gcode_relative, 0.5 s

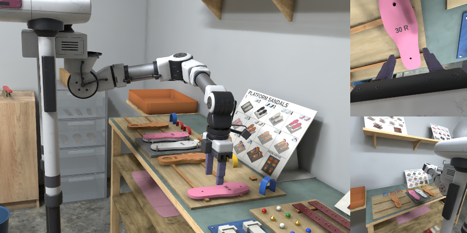R 558 -448 74, 0 0 -100, -4 -100 0, 64. Base. Camera 50 -1341 508, 37 90 -25, 93 -37 6

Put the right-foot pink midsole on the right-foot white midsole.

G91 G1 X-0.1 Y-0.1 Z-15.1
